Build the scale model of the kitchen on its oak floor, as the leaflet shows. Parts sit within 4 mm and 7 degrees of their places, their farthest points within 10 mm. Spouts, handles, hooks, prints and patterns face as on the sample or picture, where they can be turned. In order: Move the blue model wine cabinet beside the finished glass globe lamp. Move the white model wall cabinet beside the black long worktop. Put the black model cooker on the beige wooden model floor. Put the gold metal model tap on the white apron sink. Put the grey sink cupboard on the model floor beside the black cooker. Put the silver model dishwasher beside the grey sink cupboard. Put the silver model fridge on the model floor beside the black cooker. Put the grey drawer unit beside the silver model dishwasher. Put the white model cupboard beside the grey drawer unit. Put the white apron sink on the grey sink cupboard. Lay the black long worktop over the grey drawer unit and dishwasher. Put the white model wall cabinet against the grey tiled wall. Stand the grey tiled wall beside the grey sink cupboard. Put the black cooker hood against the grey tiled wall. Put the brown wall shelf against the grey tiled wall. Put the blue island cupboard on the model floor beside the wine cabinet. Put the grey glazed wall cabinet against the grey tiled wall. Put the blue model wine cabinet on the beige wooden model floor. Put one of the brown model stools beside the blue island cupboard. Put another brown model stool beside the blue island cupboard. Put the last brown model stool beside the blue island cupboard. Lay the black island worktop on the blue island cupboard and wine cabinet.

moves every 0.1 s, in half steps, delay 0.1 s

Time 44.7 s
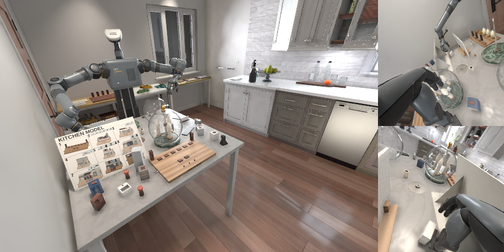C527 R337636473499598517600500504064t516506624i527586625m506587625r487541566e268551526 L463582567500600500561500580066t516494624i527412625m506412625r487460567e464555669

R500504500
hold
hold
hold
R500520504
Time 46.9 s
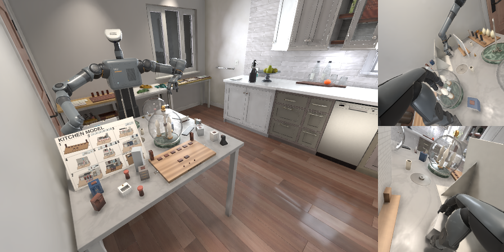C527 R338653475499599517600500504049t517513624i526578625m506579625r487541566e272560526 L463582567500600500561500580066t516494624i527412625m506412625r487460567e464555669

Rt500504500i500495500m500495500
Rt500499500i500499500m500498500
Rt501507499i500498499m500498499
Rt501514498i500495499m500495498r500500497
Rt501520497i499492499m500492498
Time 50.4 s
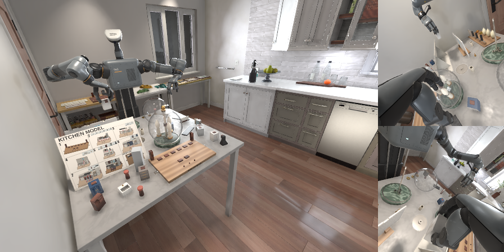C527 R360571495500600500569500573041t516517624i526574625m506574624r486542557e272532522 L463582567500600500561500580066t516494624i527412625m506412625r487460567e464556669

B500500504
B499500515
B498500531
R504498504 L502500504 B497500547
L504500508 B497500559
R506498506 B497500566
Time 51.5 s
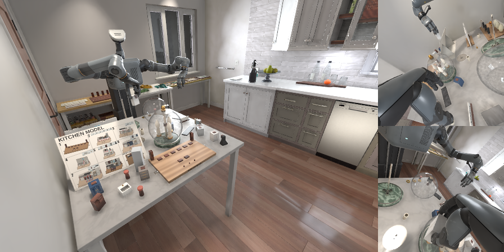C527 R404572513500600500541500591041t516517624i526574625m506574624r486542557e313532508 L477582614500600500531500595066t516494624i527412625m506412625r487460567e444556711

B498500536
R498500498 L500500496 B499500521
hold
R496500494 L498498494
hold
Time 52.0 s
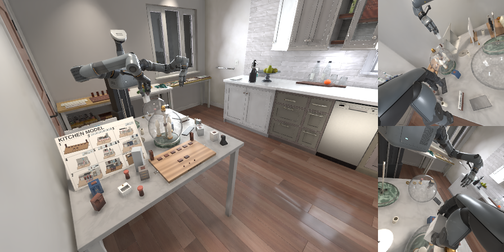C527 R418571523500600500529500596041t516517624i526574625m506574624r486542557e327532507 L478583632500600499519501598066t516494624i527412625m506412625r487460567e433556724

R498500498 L498500498
hold
hold
hold
hold
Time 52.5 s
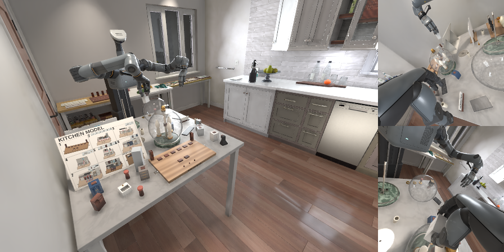C527 R417571522500600500530500595041t516517624i526574625m506574624r486542557e326532507 L478583631500600500519500598066t516494624i527412625m506412625r487460567e434556723

hold
hold
hold
hold
hold
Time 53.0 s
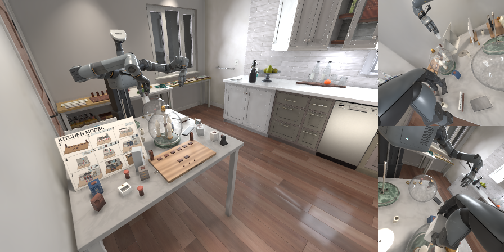C527 R417571521500600500530500595041t516517624i526574625m506574624r486542557e327532507 L478582631500600500519500598066t516494624i527412625m506412625r487460567e434556723

hold
R501508514500508500500
R504516530502516498500
R507524544502522498500
R511528551502528498500
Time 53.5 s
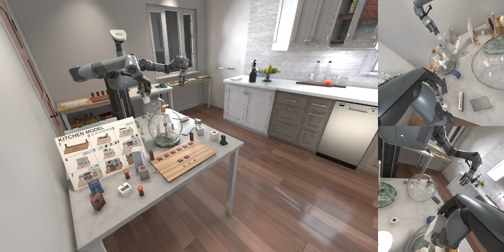C527 R418573525500600501535499594041t516517624i526574625m506574624r486542557e325532507 L478583631500600500519500598066t516494624i527412625m506412625r487460567e434556723

R516532557504532498500
R517534555504534498500
R521538553504536498500 L500500498
R523538551502536498500
R525536551504536498500
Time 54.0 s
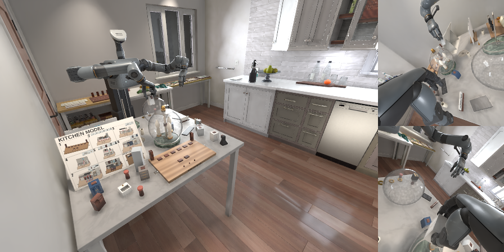C527 R422583539502600503562497578041t516517624i526574625m506574624r486542557e321532507 L478582631500600500519500598066t516494624i527412625m506412625r487460567e434556723

R527536548504536498500
R529538546504534498500 L500500502
R533538544504534498500e524520497
R535536540504536498500e530528498 Le500500500
R534536538504536500500
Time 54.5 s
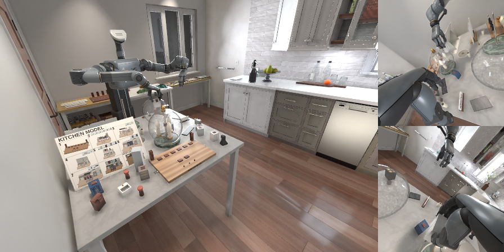C527 R429592551503600505582495556041t516517624i526574625m506574624r486542557e324537507 L478583631500600500519500598066t516494624i527412625m506412625r487460567e434556723

R536538536504536500500
R538540534504536498500
R542540529504536498500
R544542527504536500500
R544540525504536500500
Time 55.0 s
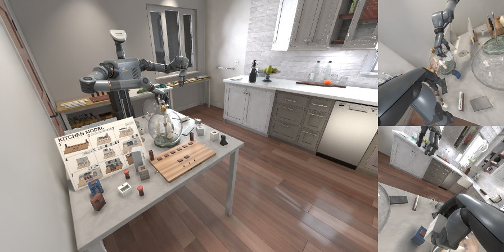C527 R439602562505600508596493526041t516517624i526574625m506574624r486542557e335552509 L478583631500600500519500598066t516494624i527412625m506412625r487460567e434556723

R546542523504536500500
R547544521504536500500
R549544519504536500500
R551546515504536502500
R553548513504536502500
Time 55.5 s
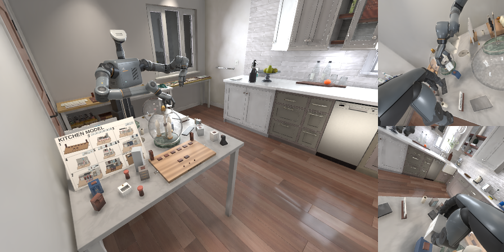C527 R453615569508599510599493489041t516517624i526574625m506574624r486542557e348569517 L478583631500600500519500598066t516494624i527412625m506412625r487460567e434556723

R557550510504536502500
R559554508504534502500
R561558506506534502500e554528557
R558562502506534502500e552524559
R554566501504530502500e546522559
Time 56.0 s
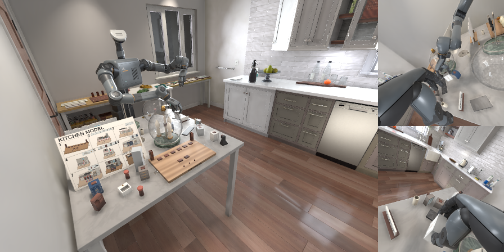C527 R468629572509599513590498457041t516517624i526574625m506574624r486542557e362580532 L478582631500600500519500598066t516494624i527412625m506412625r487460567e434556723

R546564499502526500500e540518556
R530552496502518500500
R516540497500508500500
R506526498500504500500
R502516498
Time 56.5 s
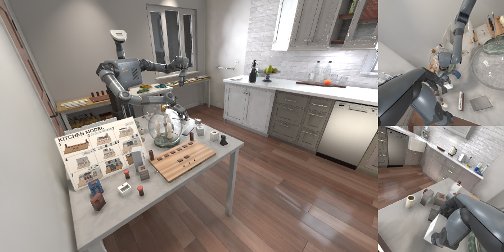C527 R479645572510599514580500440041t516517624i526574625m506574624r486542557e371584545 L478583631500600500519500598066t516494624i527412625m506412625r487460567e434556723

R500508498
R500504500
hold
hold
hold
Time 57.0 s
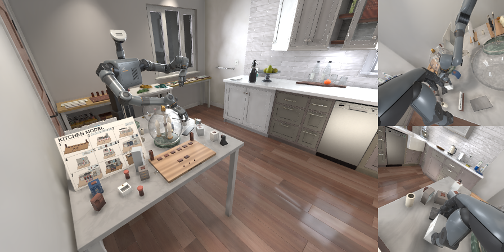C527 R479647572511598514579500439041t516517624i526574625m506574624r486542557e371585546 L478583631500600500519500598066t516494624i527412625m506412625r487460567e434556723

R500502502496500500500
R500506504494500502500
R500514502494500502500
R500520500
R498520502
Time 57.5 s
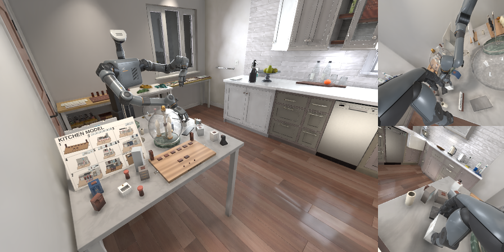C527 R479649573509599510579499439041t516517624i526574625m506574624r486542557e372585547 L478583631500600500519500598066t516494624i527412625m506412625r487460567e434556723

R498514500
R500510498
R500508498t503519496m500492498
hold
hold
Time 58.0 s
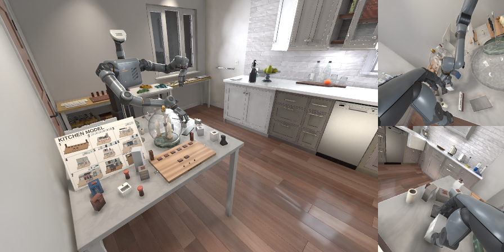C527 R479652573510599510579498439041t517517623i526574625m506574624r486542557e372586549 L477582631500600500519500598066t516494624i527412625m506412625r487460567e434556723

Rt501515498i500493499m500494499
Rt500505500i500498500m500498500
Rt500499500i500501500m500501500
Rt500499500i500501500m500501500
Rt500499500i500502500m500502500
Rt500498500i500502500m500503500
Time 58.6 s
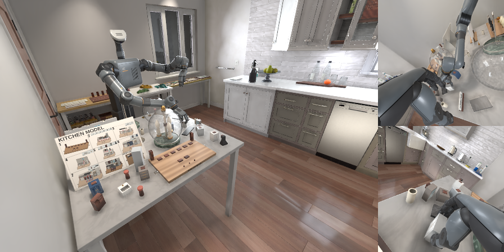C527 R479652573510599510579498439045t517514623i526575625m506575625r486542557e372586549 L478583631500600500519500598066t516494624i527412625m506412625r487460567e434556723

Rt500495500i501507500m500506500r500499501
Rt500493500i501509500m500509500r500499505
Rt500496500r500498506
Rr500499506
Rr500499505
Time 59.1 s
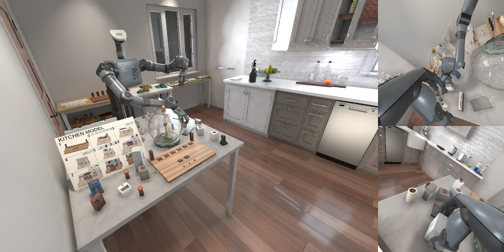C527 R479653573510599510579499439059t516508623i527584625m506584625r487541561e372586549 L478583631500600500519500598066t516494624i527412625m506412625r487460567e434556723

hold
R500494500r500500502 L498500502
R498472500 L487508511500506500500
R498446500 L473518520500514502500
R496424498e498478470 L462528530500522502500
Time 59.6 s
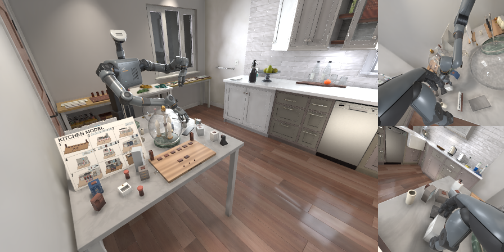C527 R479649573510599510579499439060t516508623i527585625m506585625r487540566e372586548 L476584632500600500522500597066t516494624i527412625m506412625r487460567e433556724

R492410497e498472464 L456534537498526502500
R483402487498498502500e491474458 L452538541498528502500
R473400480496496502500e485474455 L451542543500532504500
R464402470496496502500e477472451 L449544545500532504500
R458404463496496504500e473470450 L447544545498532504500
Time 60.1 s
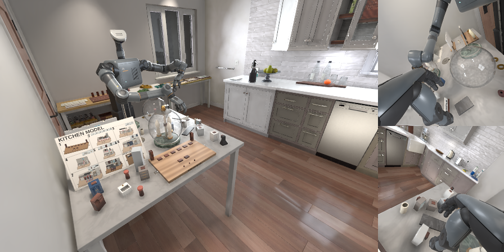C527 R476626570509599509580498440060t516508623i527585625m506585625r487540566e370580538 L465593642498600498544503590066t516494624i527412625m506412625r487460567e425558731

R451410459496494504500e469470450 L447546545498532504500
R447414457496494504500e465470452 L447548543498532504500
R443418453496494506500e461468454 L449548545498532502500
R441420452494494506500e457466455 L449550545498532502500
R439422450494492506500 L447554545498532504500
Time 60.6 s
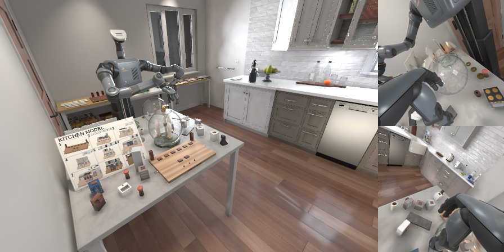C527 R461599557505600505584498445060t516508623i527585625m506585625r487540566e361571524 L449607656494600497571507570066t516494624i527412625m506412625r487460567e415560737

R439426450494492506500 L449556545498532504500
R441436452494494506500 L449562543498532502500
R447448455496494506500 L451568543498530502500
R460474464498496504500 L458572539498526502500
R472496476498498502500 L468572530498522502500
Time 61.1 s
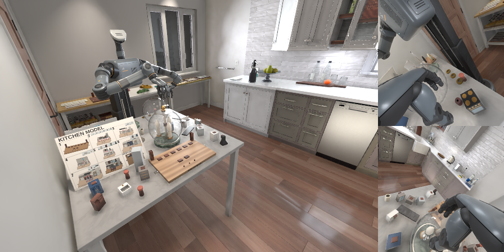C527 R445582544501600501587499451060t516508623i527585625m506585625r487540566e348563514 L434624668490599496588511546066t516494624i527412625m506412625r487460567e407562741

R485504487498498502500 L479564519498514500500
L489548511500506500500
L496530504500502500500
L500516500
L500506500
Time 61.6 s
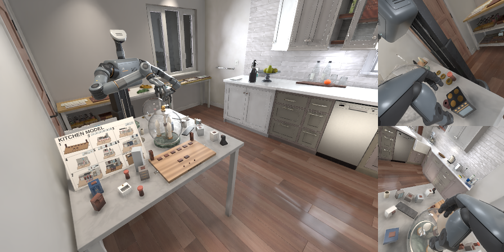C527 R442582542500600500588500452060t516508623i527585625m506585625r487540566e343562513 L430637671489599495592512537066t516494624i527412625m506412625r487460567e404566741

L500502500
L500502500
hold
hold
hold
L489514513500502500500
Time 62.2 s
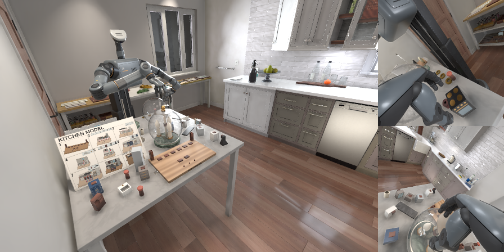C527 R442582542500600500587500452060t516508623i527585625m506585625r487540566e343562513 L430638671489599495592512537066t516494624i527412625m506412625r487460567e404566741

L478530525
L479544521
L487552509
L494546500
L498532498
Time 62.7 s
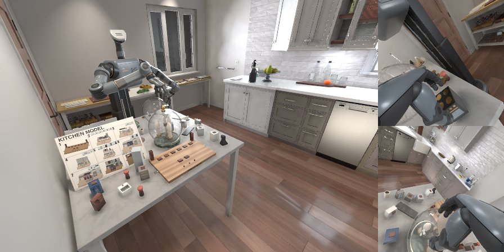C527 R442582542500600500587500452060t516508623i527585625m506585625r487540566e343562513 L426647675489599495592512536066t516494624i527412625m506412625r487460567e401568741

L498518500
L498510500
hold
hold
hold
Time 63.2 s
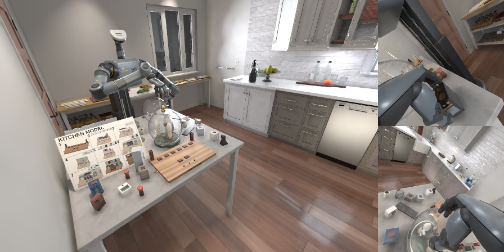C527 R442582542500600500587500452060t516508623i527585625m506585625r487540566e343562513 L426652675489599495592512536066t516494624i527412625m506412625r487460567e400571740

hold
Lt500494500i500505500m500505500
hold
Li500505500m500505500
Lt500496500i500505500m500505500
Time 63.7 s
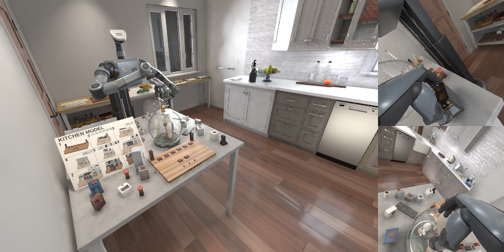C527 R442582542500600500587500452060t516508623i527585625m506585625r487540566e343562513 L426652675489599495592512536057t516490624i527416625m506416625r487460567e400571740

Lt500496500i500505500m500506500
Li500505500m500506500
Lt500496500i500505500m500506500
Lt500501500i500505500m500501499
Lt501496500i500501500m500502499
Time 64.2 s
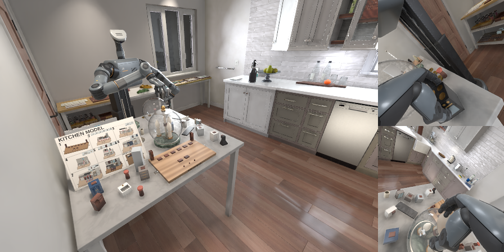C527 R442582542500600500587500452060t516508623i527585625m506585625r487540566e343562513 L426652675489599495592512536048t516487624i526423625m506423625r487460567e400571740

Lt501487498i500504499m500506498r500500497
Lt502478497i499507499m500509498
Lt502478496i499510498m500510497r500500497
Lt501478496i499512498m500512497r500500497
Lr500500497
Lr500500497
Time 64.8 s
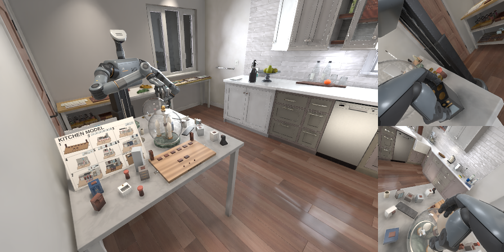C527 R442582542500600500587500452060t516508623i527585625m506585625r487540566e343562513 L426652675489599495592512536045t517485623i526423625m506423624r487460564e400571740

Lr500500497
hold
L500486500t502478496r500499497
L500466500
L504442496
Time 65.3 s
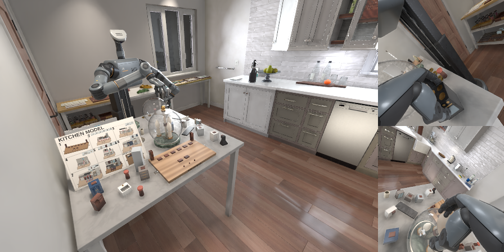C527 R442582542500600500587500452060t516508623i527585625m506585625r487540566e343562513 L426651675489599495592512536045t516485623i526424625m506424624r487459559e400570740

L507422490502496500500r500499499
L517412483502492500500
L526410474502488500500e518468505
L536408468502484500500e524474500
L544410461502480498500e528482494
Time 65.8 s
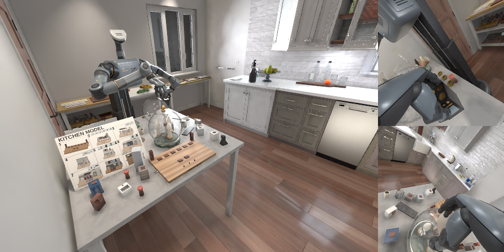C527 R442582542500600500587500452060t516508623i527585625m506585625r487540566e343562513 L429633672490599496591511540045t516485624i526424625m506424624r487458557e403562743

L547416457502478498500
L549418457502478498500
L551422455502478498500
L553424453502476498500
L555426450502474498500
